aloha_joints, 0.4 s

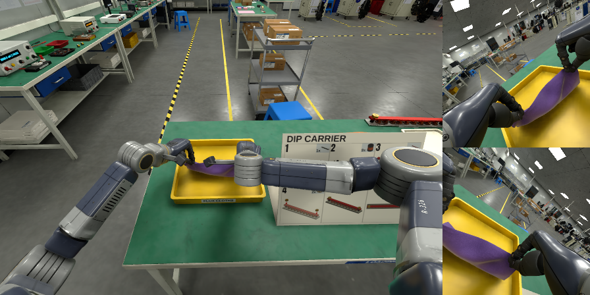R joints 25 81 -103 96 23 -77 93, 583 -74 107, 30 -6 -95, 94 -12 31, 0, tips 15 40 125, 23 45 124, 7 52 127, -10 43 56, -22 42 51. L joints 44 47 -66 92 43 -54 15, 595 110 100, 19 -27 -94, -92 30 -27, 0, tips 14 -42 125, 22 -45 124, 6 -51 127, -10 -43 56, -22 -42 51. Torso joints 527. Base. Head 0 43. Camera 117 0 614, 73 0 -68, 0 -100 0
[0.764, 0.818, -1.160, 1.601, 0.759, -0.947, 0.268, 0.00, 0.014, -0.042, 0.125, 0.022, -0.045, 0.124, 0.006, -0.051, 0.127, -0.010, -0.043, 0.056, -0.022, -0.042, 0.051, 0.428, 1.418, -1.789, 1.674, 0.407, -1.340, 1.632, 0.00, 0.015, 0.040, 0.125, 0.023, 0.045, 0.124, 0.007, 0.052, 0.127, -0.010, 0.043, 0.056, -0.022, 0.042, 0.051, 0.527, 0.000, 0.000, 0.000, 0.000, 0.749]

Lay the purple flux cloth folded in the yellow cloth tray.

[0.794, 0.787, -1.164, 1.648, 0.722, -0.935, 0.278, 0.00, 0.020, -0.082, 0.103, 0.018, -0.031, 0.116, 0.004, -0.029, 0.113, -0.010, -0.043, 0.056, -0.022, -0.042, 0.051, 0.428, 1.418, -1.789, 1.674, 0.406, -1.340, 1.632, 0.00, 0.020, 0.081, 0.102, 0.017, 0.031, 0.116, 0.003, 0.029, 0.113, -0.010, 0.043, 0.056, -0.021, 0.041, 0.051, 0.527, 0.000, 0.000, 0.000, 0.002, 0.750]
